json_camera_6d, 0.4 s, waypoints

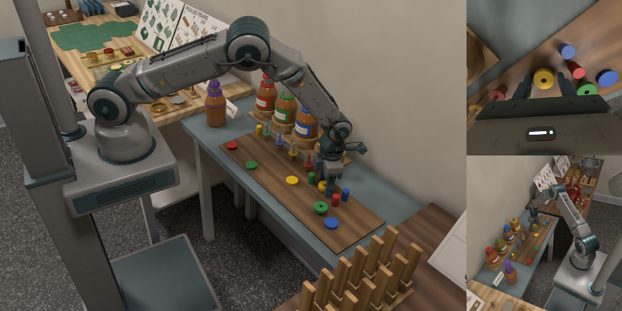R 288 94 1145, 2 79 61, 7 61 -79, 54. Base. Camera 816, -2 -79 -61
{"arm": {"position": [0.288, 0.094, 1.145], "rotation": [0.997, -0.061, 0.044, 0.072, 0.612, -0.788], "gripper": 0.054}, "base": [0.000, 0.000, 0.000]}

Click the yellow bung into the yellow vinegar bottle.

{"arm": {"position": [0.288, 0.095, 1.145], "rotation": [0.998, -0.056, 0.037, 0.063, 0.612, -0.788], "gripper": 0.014}, "base": [0.000, 0.000, 0.000]}
